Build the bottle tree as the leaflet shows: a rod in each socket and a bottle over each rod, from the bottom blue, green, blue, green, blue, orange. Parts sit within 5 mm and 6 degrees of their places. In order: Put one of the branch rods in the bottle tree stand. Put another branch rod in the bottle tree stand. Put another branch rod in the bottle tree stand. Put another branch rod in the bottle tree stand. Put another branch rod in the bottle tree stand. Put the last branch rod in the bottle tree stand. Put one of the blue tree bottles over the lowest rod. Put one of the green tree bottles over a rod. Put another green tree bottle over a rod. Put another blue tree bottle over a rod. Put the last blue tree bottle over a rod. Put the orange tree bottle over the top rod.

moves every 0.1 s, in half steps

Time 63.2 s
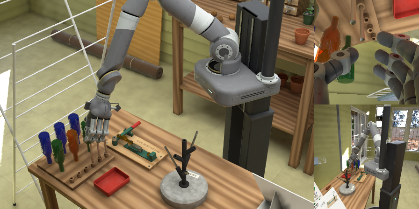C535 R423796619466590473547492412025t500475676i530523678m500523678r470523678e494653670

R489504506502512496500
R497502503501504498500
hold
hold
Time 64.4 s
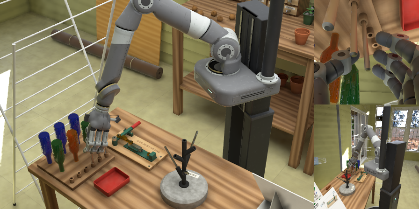C535 R422813619467591475542491410019t500477676i530521678m500520678r470521678e486663661

R500526500t500505500i500495500m500494500r500496500
Rt500505500i500495500m500494500r500496500
Rt500505500i500495500m500494500r500496500
Rt500505500i500495500m500494499r500496500
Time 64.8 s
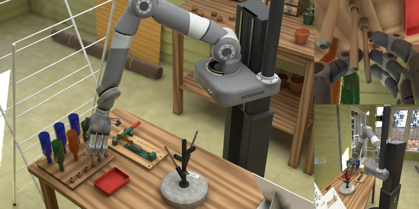C535 R422816619467591475542491410008t500483676i530515678m500513679r470516678e484666658

Rt500505500i500495500m500494499r500496500
Rt500500499i500495500m500499499r500496500
Rt500499499i500495500r500496500
Ri500495500m500499499r500496500
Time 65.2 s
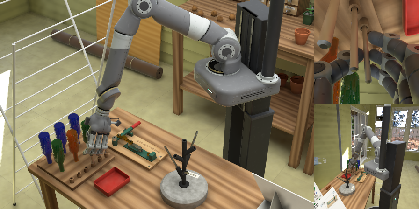C535 R422816619467591475542491410006t500483676i530510678m500513678r470512678e485665658

Rr500496500
Rt500501500i500500499r500501500
Rt500505498i500499499m500497499r500500499
Rt500506498i500499499r500499499
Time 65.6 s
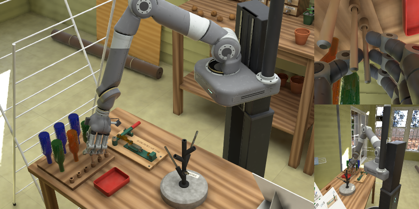C535 R422816619467591475542491410006t500483676i530507677m500513678r470510678e484665658

Rt500504499r500499500
Rt500500501i500500501m500499499
Rt500497501i500501501m500501500r500502501
Rt500496500i500503500m500502500r500503500
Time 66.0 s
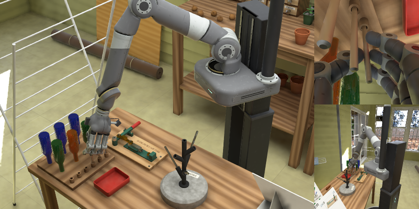C535 R422816619467591475542491410007t500484676i530507678m500513678r470509678e484665658

Rt500495500i500504500m500503500r500505500
Ri500506500m500504500r500506500
Rt500499500i500508500r500506500
Ri500507500
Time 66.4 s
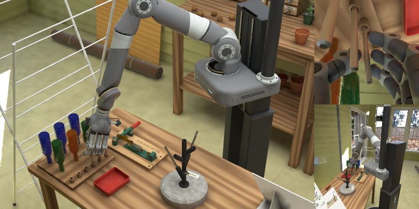C535 R422816619467591475542491410014t500479676i530512678m500517678r470515678e485665658

hold
R502500501
Rt500504500i500496501m500495500r500497501
R502500501t500505500m500494500
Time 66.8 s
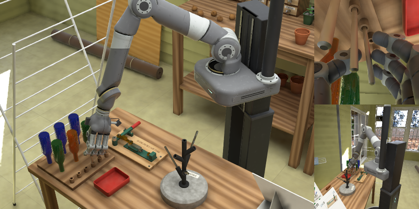C535 R422816620467591475542491410014t500480676i530517678m500517678r470517678e485665658

Rt500505500i500495500r500496500
Rt500505500i500494500m500494500r500494500
Rt500500499i500494500m500499500r500494500
Rt500499500m500499499r500495500
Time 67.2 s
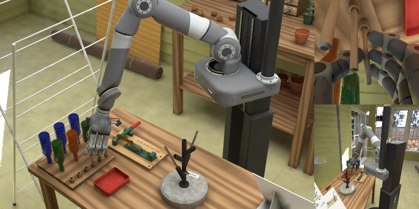C535 R423816620467591475542491410006t500484676i530510679m500513679r470511678e485665658

Rt500503499i500499499m500496498r500499499
Rt500509497i500498498m500494498r500498498
Rt500513495i500496497m500492497r500497497
Rt500513495i500495498m500491497r500496498
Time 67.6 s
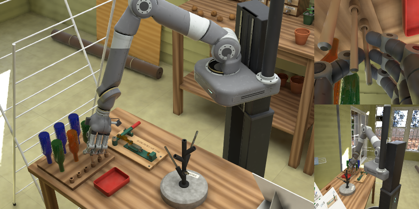C535 R423817620467591475542491410004t500486675i530506677m500513679r470508677e485665658

Rm500489496
Rt500510496
hold
Rm500487495r500499500
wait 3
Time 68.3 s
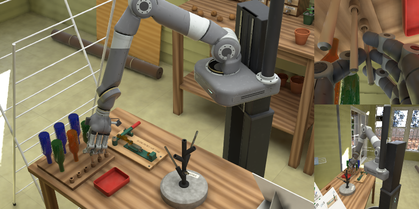C535 R423817620467591475542491410004t500487675i530503676m500515680r470504675e485665658

hold
Rt500505498m500493498
Rt500500499m500499500
Rt500498500i500502500m500501500r500502500
Rt500497500i500503500m500503500r500503500
Rt500496500i500505500m500504499r500505500
Rt500493500i500512501m500506499r500510501
Ri500512502m500504499r500510502
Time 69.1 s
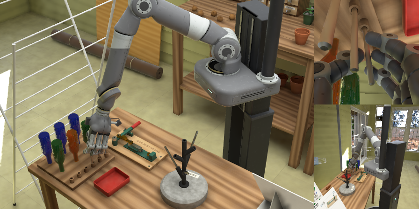C535 R423817620467591475542491410012t500483675i530508676m500519679r470509675e485665658

Ri500511502m500502499r500509502
Rr500506502
Rt500499501m500499500
hold
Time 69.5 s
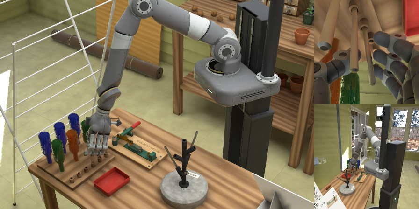C535 R423817620467591475542491410018t500479676i530518677m500520678r470519678e485665658

hold
R497498492507500499500
R496498485514500498500i500501501
hold
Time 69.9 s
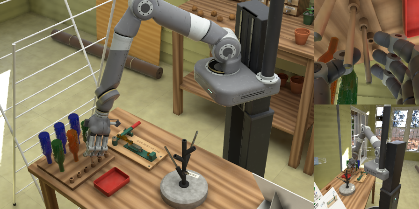C535 R422816617468593481542496410018t500478676i530519678m500520678r470519678e485665653

R497498497504500500500
hold
hold
hold
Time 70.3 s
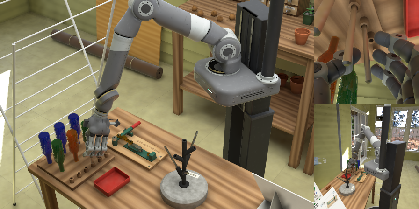C535 R422816618468593482542497410018t500478676i530520678m500520678r470519678e486665652

Rt500506500i500494500m500494500r500495500
hold
Rt500506500i500494500m500494500r500495500
Rt500506500i500494500m500494500r500495500
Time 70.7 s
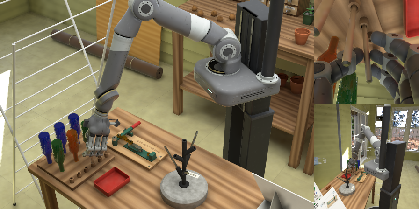C535 R422816618468593482542497409007t500484676i530514679m500514679r470514678e486665652

Rt500506500i500494500m500494500r500495500
Rt500501500i500494500m500499500r500495500
Rt500500499r500495500
Rt500506497i500498498m500494497r500499499
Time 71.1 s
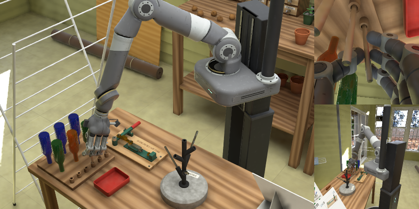C535 R422816618468593482542497409006t500485677i530508679m500514679r470509678e486665652

Rt500512495i500497498m500491497r500497498
Rt500515494i500495497m500490496r500496497
Ri500496498r500497498
Rt500511495m500489496
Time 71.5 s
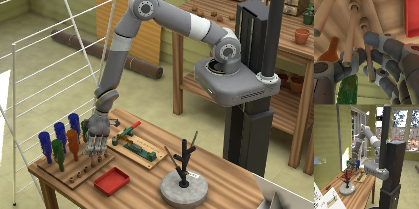C535 R422816618468593482542497409003t500489675i530503675m500514679r470505675e486665652

Rm500488496
hold
Rm500487495
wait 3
R501474498
R503446497501500498500t500509496i500501500m500488495
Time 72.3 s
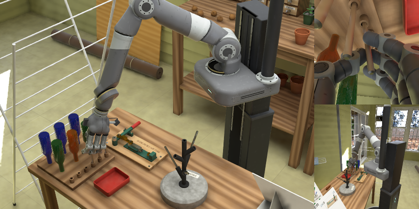C535 R421812617468593482542497410000t500492674i530503675m500508677r470505675e486663652

R517424492505506494500t500505498i500502501m500494498r500501501
R529414484509514491500t500506498i500501501
R541410472513520486500e556438477
R547408468514522482500i500499500r500499500e558444469
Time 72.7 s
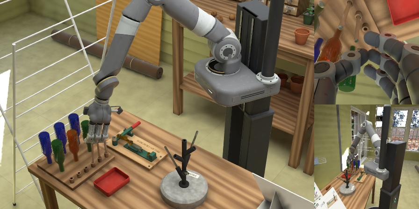C535 R428794613474596491532500405000t500492674i530504676m500511678r470506676e496651653

R549410465515522481500e553452469
R549414465517524481500m500493498e549462469
R556422459519526482500
R565430452518526480500t500501500i500502501m500495499r500502501
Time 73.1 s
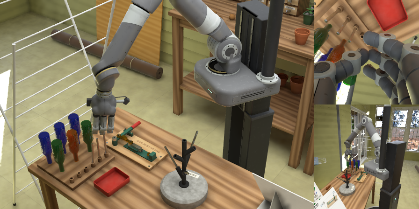C535 R441775605486599507515509402000t500492674i530503676m500511679r470505676e508641646

R570442446518526480500t500499501i500503502m500496499r500503502
R574458441520528480500t500499500i500503501m500497499r500503501
R581474437520526480500i500501501
R584486435518526480500t500501499m500496499
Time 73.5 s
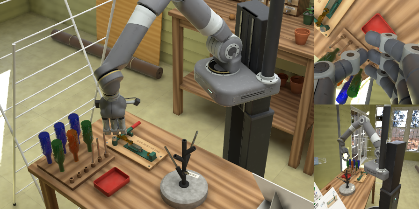C535 R458767592503598521498521402000t500490675i530506678m500511679r470508677e513641636

R583496436517524481500
R583500436517524481500
R584502435515524481500
R584504435515524481500t500503499r500499500
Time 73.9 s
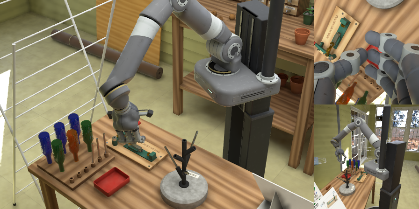C535 R477766578520593530484533407000t500490675i530506678m500510679r470508677e513646624

R583504436514522482500
R578506443514520484500
R561516470509514489500t500502499
R541526496
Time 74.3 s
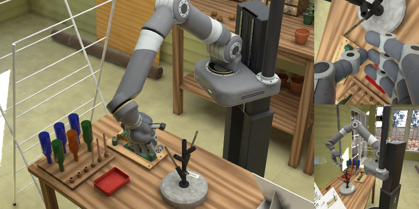C535 R492769569533588535476543413000t500490675i530506678m500510679r470507677e512653615

R519518506
R507506503
hold
hold
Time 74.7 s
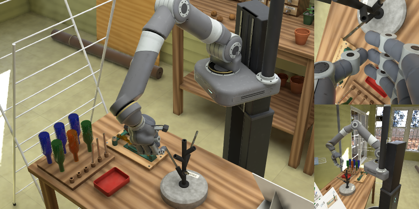C535 R494771569533588534476543413000t500490675i530506678m500510679r470507677e512653615

R499498502
hold
hold
R499498502
hold
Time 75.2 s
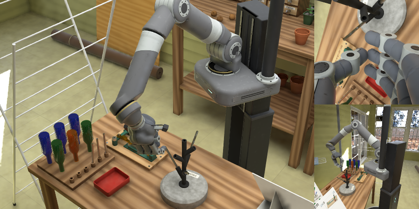C535 R494770570533588534476543413000t500490675i530506678m500510679r470507677e512652615

hold
hold
R481508513496494505500t500501500m500497499
R461514529491486509500t500497500i500504500m500501499r500504501
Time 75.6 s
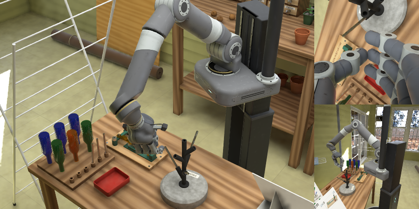C535 R491771572530589533478541411000t500490675i530506678m500510679r470507677e512652616

R447518540488482512500t500490500i500512500m500508499r500511501
R438522545485478515500t500485500i500516500m500512499r500515501
R435524548482476516500m500512500
R433524551481474518500t500492501m500507500
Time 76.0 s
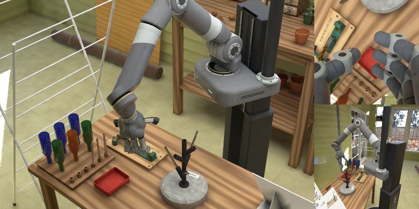C535 R477777581515595526490528404021t500477675i530521678m500521678r470521678e512648623

R432524553481474518500r500503500
R433526551481474518500i500502500
R431526550481474518500
R432526553481476518500
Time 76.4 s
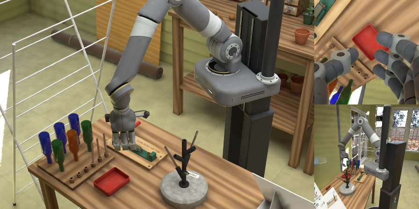C535 R461783593498599514507514401024t500475676i530523678m500523678r470523678e510644632

R432524553481476518500
R432524553481474518500
R432526553482474520500
R432528553482474520500
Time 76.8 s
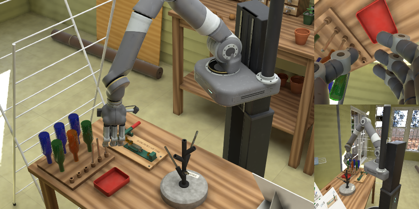C535 R446788604483599499525503403024t500475676i530523678m500523678r470523678e507643643

R433528551481474518500
R435526552481476518500
R438526551482476516500
R442524546483478514500
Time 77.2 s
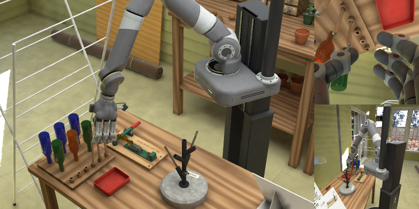C535 R432794615473595482543495410024t500475676i530523678m500523678r470523678e499648658

R452520540485482513500
R462518531488486512500
R479510517492492507500
hold
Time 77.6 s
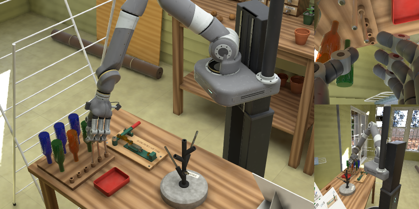C535 R425797620469591473551492414024t500475676i530523678m500523678r470523678e493654673

hold
R501500498500500500500
R500504500
R498518499
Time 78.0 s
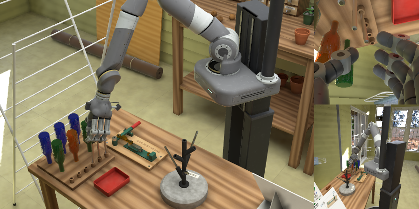C535 R425798620469591473551492414024t500475676i530523678m500523678r470523678e493654673

R499534497
R500546496
R499552497
R498550499
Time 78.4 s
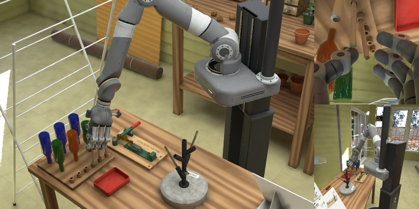C535 R425808619470591472551491415024t500475676i530523678m500523678r470523678e488660669

R496546500
R496540500
R497534501
R500518500
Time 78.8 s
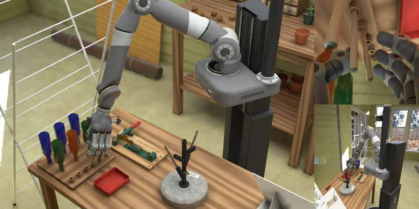C535 R424817619469591473551491414024t500475676i530523678m500523678r470523678e484666665

R502506501500498500500
hold
hold
hold
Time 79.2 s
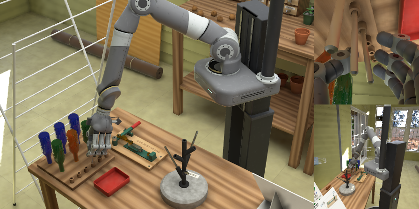C535 R424817619470591472552491415024t500475676i530523678m500523678r470523678e484667666

hold
hold
R501500498
hold
hold
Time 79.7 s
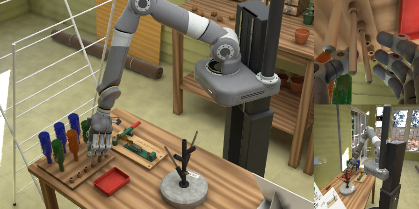C535 R424817619470591472552491415024t500475676i530523678m500523678r470523678e484667665

hold
Rt500506500i500496500m500495500r500495500
hold
Ri500496500m500495500r500495500
Rt500506500i500495500m500495500r500494500
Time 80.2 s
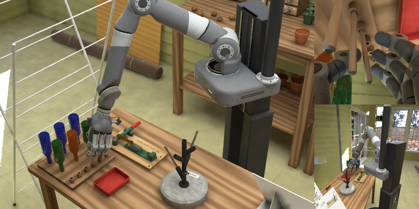C535 R424817619470591472552491415015t500480676i530520678m500518678r470519678e484667665

Rt500505500m500495500r500495500
Rt500505500i500496500m500495500r500494500
Rt500506500i500495500m500495500r500494500
Rt500501500m500498500r500494500
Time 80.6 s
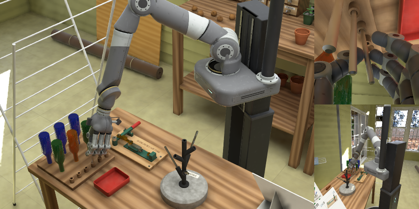C535 R424817619470591472552491415006t500484676i530515678m500514679r470512678e484667665

Ri500495500m500500499r500494499
Ri500495500
Rt500500499i500495500r500498500
Rt500503499i500501500m500499500
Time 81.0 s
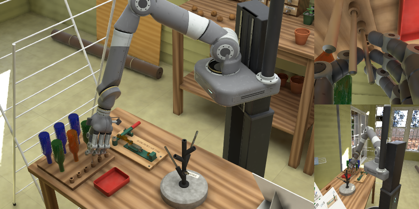C535 R424817619470591472552491415007t500484676i530509678m500515678r470507678e484667665

Rt500506497i500500499m500497499r500499499
Rt500509497i500499499m500495499r500497499
hold
hold
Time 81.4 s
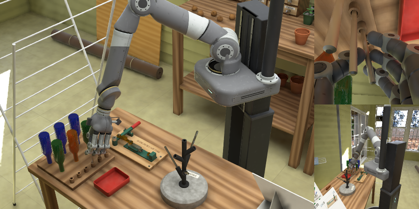C535 R424817619470591472552491415005t500487676i530509677m500515678r470505677e484667665

Rm500494498
Rt500507497i500499499r500499499
Rt500508497i500498499m500493497
Rr500499499
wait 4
R501474498
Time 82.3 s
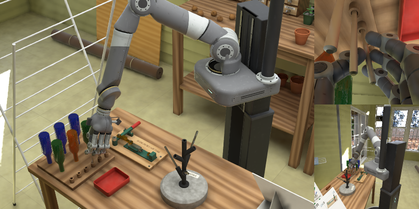C535 R424816619470591472552491415004t500487676i530506676m500514678r470503676e484667665

R504448495500502500500
R521432483504508495500t500507497m500493498r500499500
R539432467509516489500t500506498i500499500m500497500
R554440452515522485500t500505498
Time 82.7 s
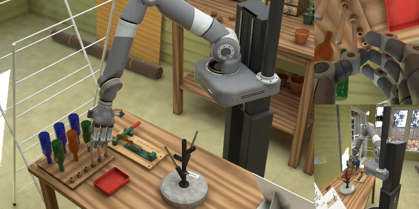C535 R430802615472594479544493411000t500492674i530506676m500511677r470502676e491656661

R563446447519526482500t500505498r500499500
R563448447518526480500t500505498i500499500m500496499
R541468468513518486500
R513490490t500505498i500499500m500495498
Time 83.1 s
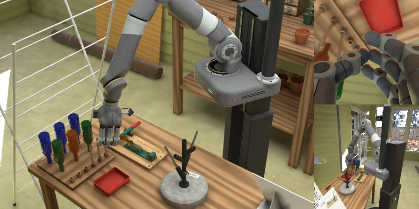C535 R441794606480598492530499404000t500492674i530505676m500512678r470502676e501647647

Rt500505498
R499500502500500500500
R490502507498500504500t500502499i500502501m500497499r500503501
R474504515494498508500t500492501i500510502m500504500r500512502
